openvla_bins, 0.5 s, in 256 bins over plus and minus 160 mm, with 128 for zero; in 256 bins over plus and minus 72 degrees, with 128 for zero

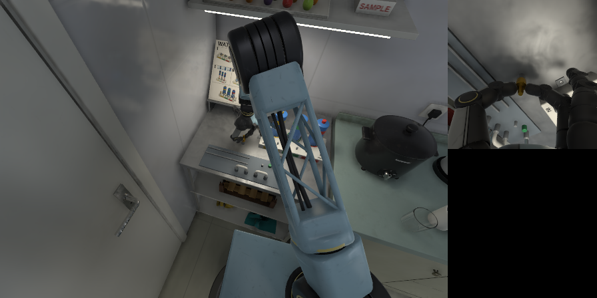R 105 -57 1061, 0 59 81, 82 -46 34, 14, tips 0 -22 159, 30 95 176, 0 15 160, -30 97 175. Base. Camera 1674, 0 -59 -81

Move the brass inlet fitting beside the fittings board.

128 130 130 128 128 128 0 128 128 128 128 128 128 128 128 128 128 128 128 128 128 128
